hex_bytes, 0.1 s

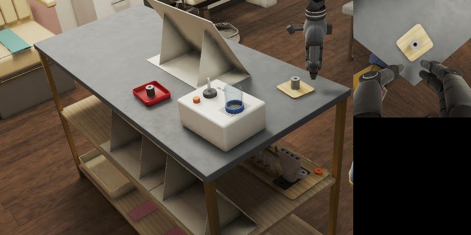R 347 758 1330, 0 100 0, 25 0 97, 37, tips 0 -31 176, 15 29 178, -15 29 178. Base. Camera 844, -8 55 83, 99 14 0

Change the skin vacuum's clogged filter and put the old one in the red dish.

7FB7FF812800800800C1A800800800800800800800800800800800800
